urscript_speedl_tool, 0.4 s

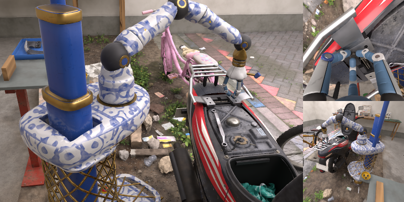R 405 654 1256, -1 100 0, -79 -1 -62, 16, tips 0 -16 146, 13 8 145, -15 6 146. Base. Camera 705, 1 49 87, 100 -3 0

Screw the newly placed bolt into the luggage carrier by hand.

speedl(in_tool([-0.001, 0.000, -0.018, 0.01, -0.02, -2.13]), a=5)
rq_move(221)
set_thumb([0.000, 0.000, 0.000])
set_index([0.006, 0.003, 0.003])
set_middle([-0.002, 0.005, 0.000])
set_base([0.000, 0.000, 0.000])
